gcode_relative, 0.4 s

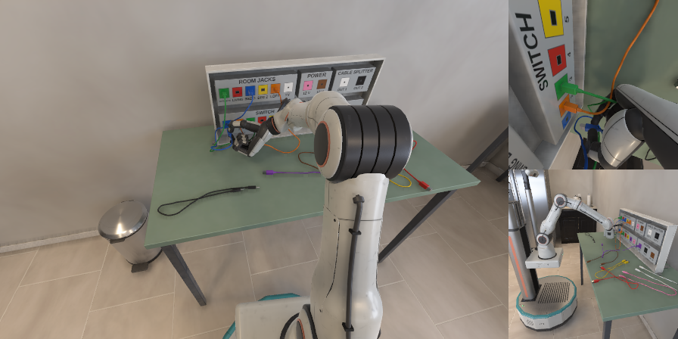R 728 186 102, 37 93 0, 0 0 -100, 0, tips 24 53 154, 26 81 157, 9 64 89, -14 61 79, -31 59 72. Base. Camera 24 149 583, 71 -7 -70, -10 -100 0

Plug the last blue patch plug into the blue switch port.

G91 G1 X3.1 Y0.1 Z-0.2 A-0.2 B0.8 C-0.3 S0.4
